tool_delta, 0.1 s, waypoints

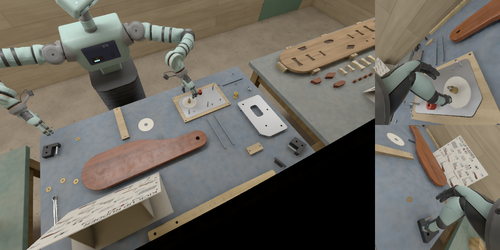R -696 706 423, 0 100 0, 75 0 -66, 68, tips 13 -1 104, 18 79 107, 3 81 105. L -11 754 663, 0 100 0, -80 0 60, 55, tips 13 -5 105, 18 -73 106, 3 -73 106. Base. Camera 845, -2 85 52, 100 3 0

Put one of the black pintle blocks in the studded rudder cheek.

R460504532500500454487t500507500i500495499m500492500 L500500501500500501501t500500500i500500500m501500500 B500500500
